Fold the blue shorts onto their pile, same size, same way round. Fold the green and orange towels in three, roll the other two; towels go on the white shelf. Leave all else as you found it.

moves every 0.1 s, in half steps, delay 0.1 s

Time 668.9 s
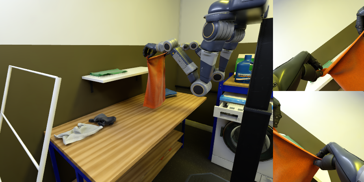C516 R556514565437571533437429532000t519540626i523552626m508550627r488547622l472549609e655554530 L517514520460571558541571442000t515464625i521448626m504450625r487453622l472451609e587555447

R479506523 L474504519
R477506522500502500500 L473506517
R477506522 L473506517e495492524
R477506522 L473506517
R478508524 L474506519501496502500
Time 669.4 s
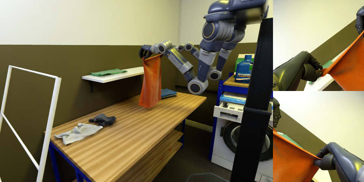C516 R549516571438571533437430533000t519540626i523552626m508550627r488547622l472549609e652552535 L510516526460571558541570442000t515464625i521448626m504450625r487453622l472451609e585553452

R478510521 L473508517
R478510521 L473508517
R478510521 L473508517498500501500
R478512521 L473510517
R479514523 L473510517
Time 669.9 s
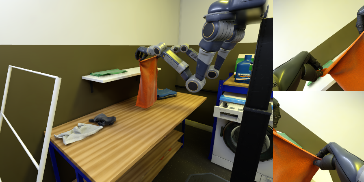C516 R542519577438571533437430533000t519540626i523552626m508550627r488547622l472549609e650550539 L503519533459571557541570442000t515464625i521448626m504450625r487453622l472451609e583551456

R480512520 L476510515
R483512517 L478510514
R488510514 L483506510
R493506510 L488504507
R499502506 L493500500
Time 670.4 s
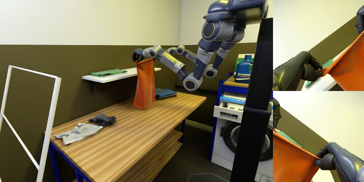C516 R536523582438571533437430533000t519540626i523552626m508550627r488547622l472549609e648548541 L497523538459571557541570442000t515464625i521448626m504450625r487453622l472451609e580550459

hold
hold
hold
hold
R501510502499502498500 L496508498
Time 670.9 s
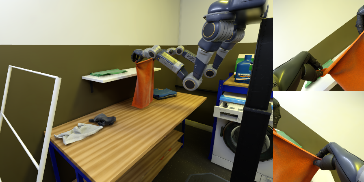C516 R536523582438571533437429533000t519540626i523552626m508550627r488547622l472549609e648548541 L497523538459571557541570442000t515464625i521448626m504450625r487453622l472451609e580550459

R500524503 L494522499496498498500
R501534502498500497500 L498530497495498496500
R506538498496500495500 L501534492495500496500
R519538486496502495500 L516536481496500498500
R534536472496502495500 L527534470496500498500
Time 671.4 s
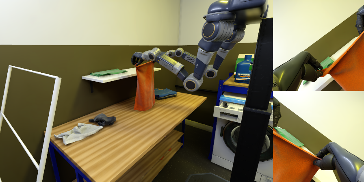C516 R536531582440573532435432535000t519540626i523552626m508550627r488547622l472549609e650550537 L497531538461574555543567440000t515464625i521448626m504450625r487453622l472451609e582552455

R541536467496500495500 L534534465496500498500
R539536469498500494500 L535534464495500496500
R536538471498500494500 L532534466493498498500
R534538475496500495500 L530536470493500498500
R534538475496500495500 L529536471495500496500
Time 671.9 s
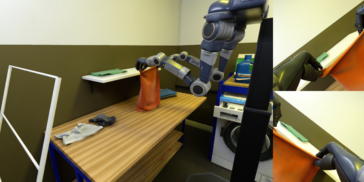C516 R545541574444577530432436536000t519540626i523552626m508550627r488547622l472549609e657556525 L507541529463577552545564437000t515464625i521448626m504450625r487453622l472451609e589557442

R535538474496500495500 L529536471495500496500
R534538472496500495500 L530536470493500498500
R534538472498502494500 L532536469493500498500
R534538472498502494500 L530538470495500496500
R535538474495500494500 L529538471495500496500
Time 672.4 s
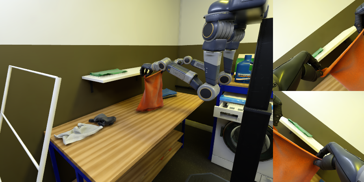C516 R553552567448580528429441538000t519540626i523552626m508550627r488547622l472549609e663558509 L515552522466581548547559434000t515464625i521448626m504450625r487453622l472451609e594558428

R534538475495500494500 L529536471493500498500
R534540475496500495500 L530538470493498498500
R534538475496502495500 L531538472492498496500
R535536474497502492500 L531536472492500496500
R535538474496500491500 L530536470494500495500
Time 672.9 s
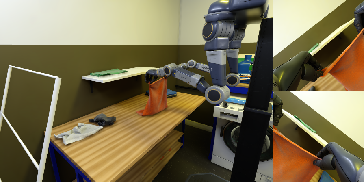C516 R562563559452584525426446540000t519540626i523552626m508550627r488547622l472549609e667557493 L523563515469585543550553432000t515464625i521448626m504450625r487453622l472451609e597557414

R535538474496500491500 L530538470494500495500
R535538474497500492500 L530538470492500496500
R535538474495500494500e510484450 L531538472491500494500e503488458
R534538475494502492500 L530538473491500494500
R534538475496502491500 L530538473492500496500
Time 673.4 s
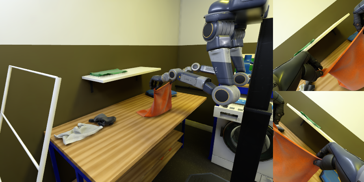C516 R570574552459589522422453542000t519540626i523553626m508550627r488547622l472549609e670553480 L532573507473589538552546428000t515464625i521448626m504450625r487453622l472451609e599554402

R533538473497500492500 L529540471492500496500
R534538475495500494500 L530540473492500496500
R533540478496500491500 L530540473491500494500
R532542476496500491500 L528540474491500494500
R532542476496502491500 L527542475491500494500
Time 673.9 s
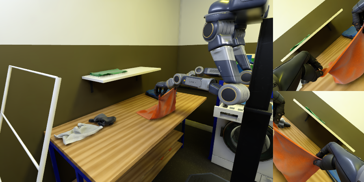C516 R578585545466592518418461543000t519540626i523553626m508550627r488547622l472549609e674549472 L540585500478592532554539425000t515464625i521448626m504450625r487453622l472451609e602550394

R531544477496502491500 L527544475489500496500
R531544477496500491500 L527546475489500496500
R531546477494500489500 L527546475491500494500
R527546480494500489500e501490484 L523548478490498493500
R524546485494502489500 L520548480490500493500
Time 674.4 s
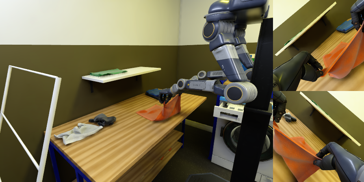C516 R586597538474596514415471545000t519540626i523553626m508550627r488547622l472549609e677546468 L547597494483596524556530423000t515464625i521448626m504450625r487453622l472451609e605548391

R517546490494502489500 L514548485490500493500
R512544493494500489500 L510544490488500494500
R509536496494500492500 L505536494488500494500
R507528500495500494500 L503528498492500496500
R506514501 L502516499496500498500
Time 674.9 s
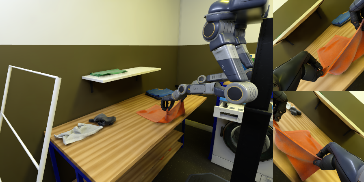C516 R589609535483598509413481546000t519540626i523553626m508550627r488547622l472549609e675546468 L551608491489598516558519420000t515464625i521448626m504450625r487453622l472451609e604549393

R503504500500502497500 L500506497497500500500
R504500499
hold
hold
hold
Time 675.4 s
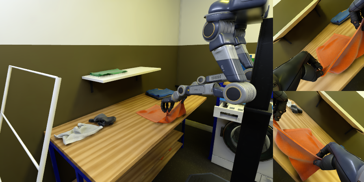C516 R589610535485598509413482546000t519540626i523553626m508550627r488547622l472549609e674546468 L551610491490598515558518420000t515464625i521448626m504450625r487453622l472451609e604549393

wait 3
R508502497500500503500 L502504493
R513508490 L508508487501498502500
R520514483502502503500 L514514482502498503500
R525516479504504505500 L516516478504498505500
R527518475504502505500 L519520476504498505500
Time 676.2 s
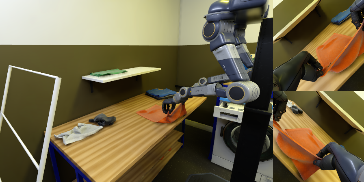C516 R592613532482598510414479547000t519540626i523553626m508550627r488547622l472549609e679544466 L553613487488598517558521421000t515464625i521448626m504450625r487453622l472451609e608547390

R528522474502502506500 L521524475504500505500
R528524474503502508500 L521524475504500505500
R529524476505502506500 L519524476506498505500
R529526476505502506500 L519526476508500507500
R528526477504500509500 L521526477505500506500
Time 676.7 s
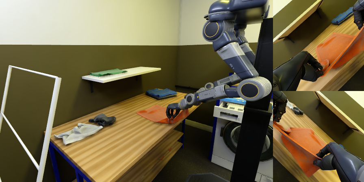C516 R599619525476596513416473547000t519540626i523553626m508550627r488547622l472549609e691542470 L559619481484596523558528423000t515464625i521448626m504450625r487453622l472451609e618543390

R526524478504500509500 L517526480505500506500
R526524481505502506500 L516524481506500505500
R521520485504502505500 L511518484505500504500
R514514489 L506514488502500503500
R508506494501500502500 L502508493
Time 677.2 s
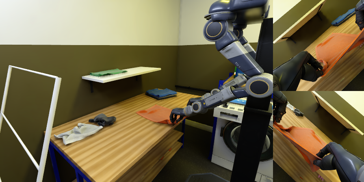C516 R603625520470594517418466546000t519540626i523553626m508550627r488547622l472549609e700541479 L563624477480594527557534425000t515464625i521448626m504450625r487453622l472451609e626541393

hold
hold
hold
hold
hold
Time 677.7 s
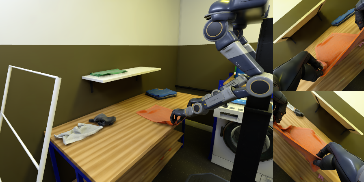C516 R604625520470594517418465545000t519540626i523553626m508550627r488547622l472549609e700541479 L563625476480594527556534425000t515464625i521448626m504450625r487453622l472451609e626541393

hold
hold
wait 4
Re496498488
hold
R503496500e495496484 L496496501
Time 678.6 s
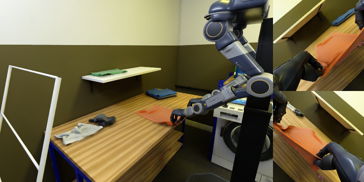C516 R604625520470594517418465546000t519540626i523553626m508550627r488547622l472549609e699541478 L563625477480594527556534425000t515464625i521448626m504450625r487453622l472451609e626541393

R503488500498500497500e495492479 L492486503497500500500
R501476504496500495500e497488475 L489474506496498498500
R496466508495500494500 L486464508494498495500
R493462510494502492500 L482458513491498494500
R490462513496502491500 L477458517491498494500
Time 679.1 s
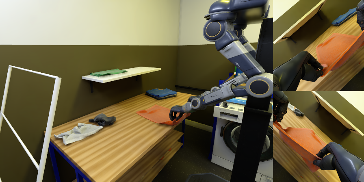C516 R602618521474596514417471547000t519540626i523553626m508550627r488547622l472549609e697539471 L561617478483596523558529424000t515464625i521448626m504450625r487453622l472451609e622540389

R486464515494500489500 L473460520491498494500
R481468519493500490500e459504471 L471462524488498494500e442520493
R475470523493502490500e448510474 L466464528488498494500
R471472529493502488500 L464468532490498493500
R469476533493502488500 L463472535490498493500
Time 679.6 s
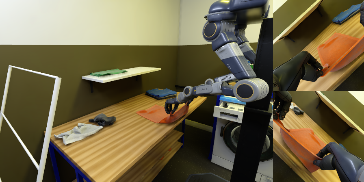C516 R596610526484598509414482549000t519540626i523553626m508550627r488547622l472549609e684541464 L554608485489598514561518423000t515464625i521448626m504450625r487453622l472451609e608546388

R468482534494502489500 L462478536490498493500
R469490535494502489500 L463488537487498492500
R467500537492502489500 L466498538487500492500
R469508538492502489500 L464506539490500493500
R469512538494502489500 L463514537490498493500
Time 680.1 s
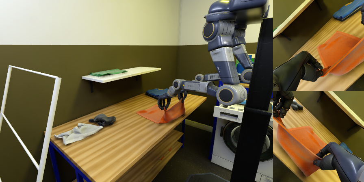C516 R587609535495600502414495550000t519540626i523553626m508550627r488547622l472549609e671550472 L544606495497600504563505423000t516464625i521448626m504450625r487453622l472451609e600554404

R469516535494502489500 L465518536490498493500
R471520534493502490500 L466518535490498493500
R474524532493502490500 L469522533490498493500
R475528531494504489500 L473526530490498493500
R479532528494504489500 L476530528492498493500
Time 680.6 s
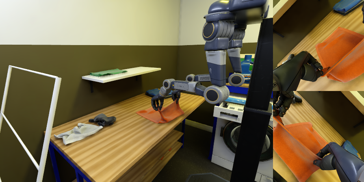C516 R579615544505600496415506552000t519540626i523553626m508550627r488547622l472549609e666557494 L536613504505600495565493424000t516464625i521448626m504451625r487453622l472451609e595558422

R482534523494502492500 L478532524494500495500
R486532518495502494500 L481530519492500496500
R490526513496502495500 L487524512495498496500
R494516509 L490514507
R500508503 L495504504498500501500
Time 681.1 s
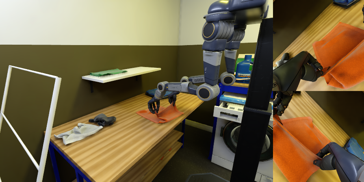C516 R575623549511599492416513553000t519540626i523553626m508550627r488547622l472549609e664558510 L531620509510599490565486425000t516464625i521448626m504451625r487453622l472451609e591558432

L499500498
hold
hold
hold
Lt502471488i498517493m501506497r500498500l500498501
Lt501487494i499502498m500494499r499488501l497490502
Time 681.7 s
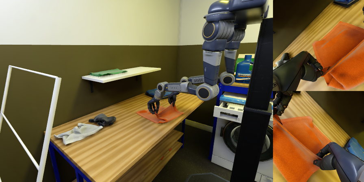C516 R575623549511599493416513553000t519540626i523553626m508550627r488547622l472549609e664558510 L531621509509599490565486425000t516464625i521449626m504450625r487453622l472450609e591558433

Lt499508499i500484500m500481500r499479501l499477501
Lt499518500i500478500m500476501r500474501l501476500
R502498496499500498500 Li500479499m500482500r501484499
Li500488499r501492499l502493499
Ll501497499
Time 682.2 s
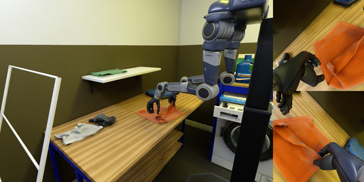C516 R575623549512599492416514553000t519540626i523553626m508550627r488547622l472549609e663558511 L531621509509599489565486425040t515480625i521426626m504425625r487425622l472424610e591558433

Lm500499500
hold
hold
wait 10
R498504501 L494500502
R496508505499500498500 L484502505501500502500
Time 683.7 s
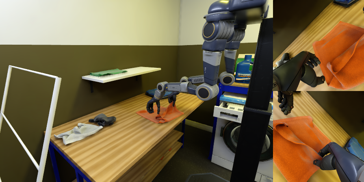C516 R575624549512599492416514553000t519540626i523553626m508550627r488547622l472549609e663558511 L531621509509599489565486425042t515482625i521424625m504425625r487424622l473422609e591558433

R493512508 L473502510504500502500
R492514509500500497500e491494542 L467502512504500502500
R492514509499500496500e490494540 L463498517502500503500
R494514509e488494531 L465498521502500503500
R495512504e491496522 L466496525505500504500
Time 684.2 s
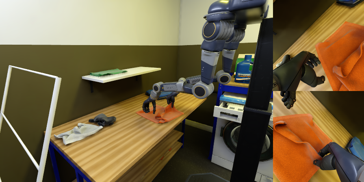C516 R573628552515599491417517552000t519540626i523553626m508550627r488547622l472549609e661557520 L521621514507599492565489425042t515482625i521424625m504425625r487424622l473422609e587557441

R497510502e492498516 L468494524505500504500
R497508502e493498510 L471490524504500505500
R498506504 L472490523504500505500
L478490521
R502502499 L486492515501500502500
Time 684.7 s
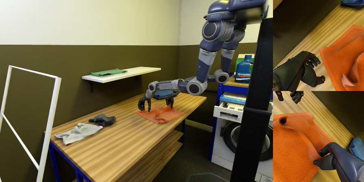C516 R572630553514599491417517552000t519540626i523553626m508550627r488547622l472549609e660556522 L513619521504600495565494425042t515482625i521424625m504425625r487424622l473422609e582554448

L495496506501500502500
L500498500
hold
hold
hold
hold
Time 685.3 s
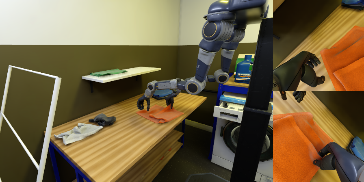C516 R572630553514599491417517552000t519540626i523553626m508550627r488547622l472549609e660556522 L512619522503600496565495424042t515482625i521424625m504425625r487424622l473422609e581554449

Rt499528487i496485493m497491494r500502500l500503501
Rt497509495i498500499m496503498r500509500l498511502
R502498499t497486499i501516500m496520499r498527502l499522501
Rt497478499i501520499m498523499r499528501l501522500
Rt497475500i500519498r501517499
Rt499487500i499509499m500509500l501509499
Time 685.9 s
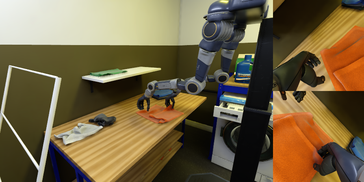C516 R572630553514599491417517552036t515522624i521573625m504572625r487575622l472573610e660556522 L512619522503600496565495424042t515482625i521424625m504425625r487424622l473422609e581554449

Rt500496500l501504499
Rt500501500
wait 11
R500498497
hold
hold
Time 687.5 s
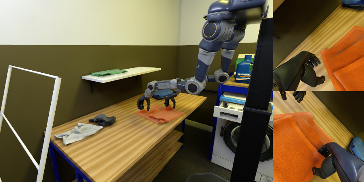C516 R572630553514599491417517553042t515518624i521576625m504575625r488576622l473577609e660556522 L512619522503600496565495424042t515482625i521424625m504425625r487424622l473422609e581554449

hold
R493498508501500502500 L498494501
R482498516502498506500 L496488505501502502500
R473496525504498509500 L494482509
R470494530506498508500 L493476510503504500500
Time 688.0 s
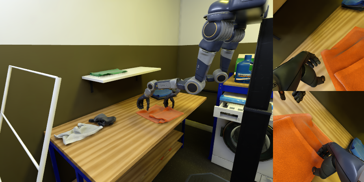C516 R568630556511599493416513552042t515518624i521576625m504575625r488576622l473577609e658555526 L511617523503600496565496424042t515482625i521424625m504425625r487424622l473422609e581554450

R467484532506498508500 L494466515504504502500
R467474532503500508500 L495462516502506503500
R471462531502500506500 L497458520502506503500
R473452530504500505500 L497458522504506502500
R473450527504500505500 L497462522
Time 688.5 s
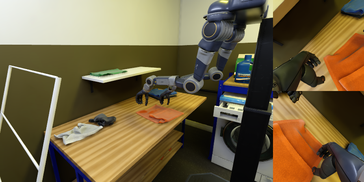C516 R559622566505600497415506552042t515518624i521576625m504575625r488576622l473577609e653552533 L509607529500600499561499420042t515482625i521424625m504425625r487424622l473422609e579552452

R476452525 L494464519501502502500
R479452525501500502500 L493466518501502502500
R478450524502500503500 L493470518
R480448520502500503500e487484530 L493470518500502500500e492486526
R483448520 L495472516
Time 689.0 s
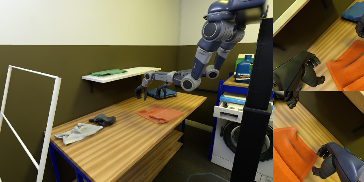C516 R552609573503600499415503552042t515518624i521576625m504575625r488576622l473577609e649549540 L507598534500600500559500419042t515482625i521424625m504425625r487424622l473422609e577550457

R483446520501500502500 L495472516500502500500
R483444517502500503500 L495474516
R486444515 L494476515500502500500
R490448513501500502500 L496478511
R492458509 L496484508500502500500
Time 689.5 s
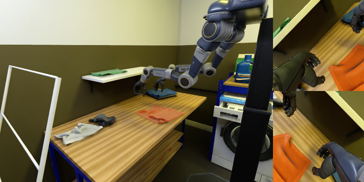C516 R548594578501600500415501552042t515518624i521576625m504575625r488576622l473577609e646545545 L505591539500600499558500418042t515482625i521424625m504425625r487424622l473422609e574547462

R495470504500500503500 L496490505
R498482501 L498494501
hold
hold
hold
R502502499 L502502499
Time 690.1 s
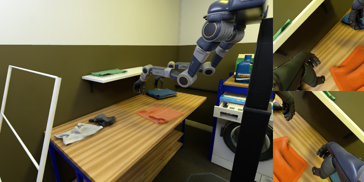C516 R547590579499600500415500552042t515518624i521576625m504575625r488576622l473577609e646544546 L505590540500600499557500418042t515482625i521424625m504425625r487424622l473422609e573546463

R502512499e498508507 L502512499e498510501
R502526496e498524507 L500524497e498526501
R502536499e497536502 L502536496e498538501
R502546499e496540501 L502546499e498540501
R500550497e497540500 L502550499e498540501
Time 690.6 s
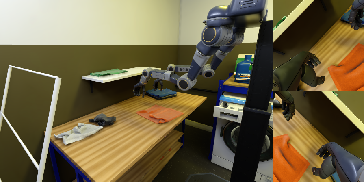C516 R547599579500600500415500552042t515518624i521576625m504575625r488576622l473577609e646552547 L505598540500600499557500418042t515482625i521424625m504425625r487424622l473422609e573554463

R500546497e497540500 L500546497e498538501
R502540499e496538501 L502540496e498538501
R503534498e497538502 L503534498e497538502
R502536496e497538502 L502538499e497538502
R500538497e497538502 L502540499e498538504
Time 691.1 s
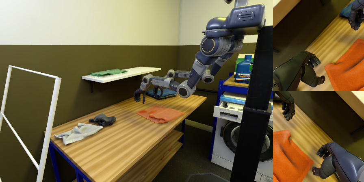C516 R547611579500600500415500552042t515518624i521576625m504575625r488576622l473577609e646563547 L505611540500600499557500418042t515482625i521424625m504425625r487424622l473422609e573565463

R502538499e497538502 L500538497e498538504
R502536499e497538502 L502536499e497538502
R502538499e496538501 L502536499e497538502
R502538499e496538501 L500538497e497538502
R500534497e497538502 L500534497e498538504
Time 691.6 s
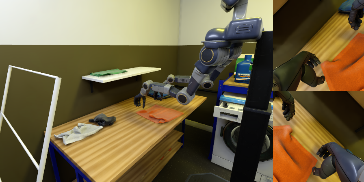C516 R547622579500600500415500552042t515518624i521576625m504575625r488576622l473577609e646574546 L505622540500600499557500418042t515482625i521424625m504425625r487424622l473422609e573576463

R500524497e496534505 L502524499e498536504
R502510499e496520505 L502510499e498520504
hold
hold
hold
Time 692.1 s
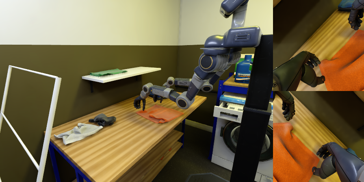C516 R547625579499600500415500552042t515518624i521576625m504575625r488576622l473577609e646579547 L505625540500600500557500418042t515482625i521424625m504425625r487424622l473422609e573581463

hold
R496504501 L496504505
R490508507500502497500 L490508513
R486512511499502496500 L486512518499502498500
R484516512498502497500 L484518522498502497500
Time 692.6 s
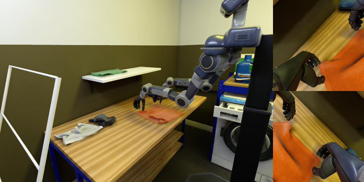C516 R545627581501600499415502553042t515518624i521576625m504575625r488576622l473577609e643578548 L503627543501600499557499418042t515482625i521424625m504425625r487424622l473422609e571579466

R484524512499504498500 L484522522498502497500
R487528512500504497500 L486526518
R490530507500504497500 L491530514499500498500
R494528505499504498500 L496530508
R498524501 L500526503
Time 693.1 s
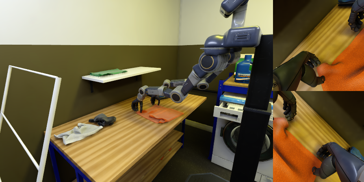C516 R541635584504600498417505556042t515518624i521576625m504575625r488576622l473577609e637575549 L499635548503600497556496417042t515482625i521424625m504425625r487424622l473422609e564573471

R502518499 L502518499
R503510498 L500508497
hold
L502508496t500499499
R500506497i500499500
Rt500499501
Rt500504500i500497500m500496500r500496500l500496500 Lt500495500i500504500m500504500r500505500l500504500
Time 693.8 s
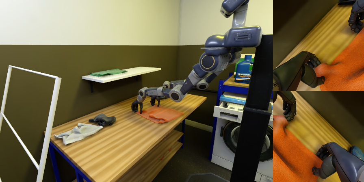C516 R541637584503600498417504556042t515518624i521575625m504575625r488576622l473577609e636575548 L499636548502600497556497417043t515482624i521425625m504425625r487424622l473422609e563572471

Rt500505500i500496500m500495500r500495500l500495500 Ll500505500
Rt500505500i500496500m500495500r500495500l500495500 Li500505500m500505500r500506500l500505500
Rt500505500i500496500m500495500r500495500l500495500 Lt500496500i500505500m500504500r500506500l500505500
Rt500505500i500496500m500495500r500495500l500495500 Lt500496500i500505500m500504500r500506500l500505500
Rt501505500i500495500m500495500r500495500l500495500 Lt500495500i500505500m500504500r500506500l500505500
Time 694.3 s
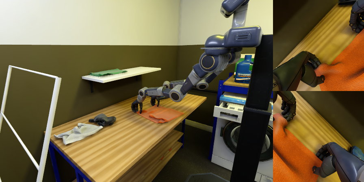C516 R541637584503600498417504556032t514522625i521571625m504567625r488568622l473569609e636575549 L499636548502600498556497417034t515479624i521430626m504432625r487434622l472430609e563572471

Rt501506500i500495500m500495500r500495500l500495500 Lt500495500i500506500m500504500r500506500l500505500
Rt501506500i500495500m500495500r500495500l500495500 Lt500494500i500506500m500504500r500506500l500505500
Rt501507500i500495500m500495500r500495500l500495500 Lt500494500i500506500m500505500r500506500l500505500
Rt501502499i500495500m500495500r500495500l500495500 Lt500493500i500506500m500505500r500506500l500505500
R502506499i500495500m500495500r500495500l500495500 Lt500498499i500506499m500505500r500506500l500505500
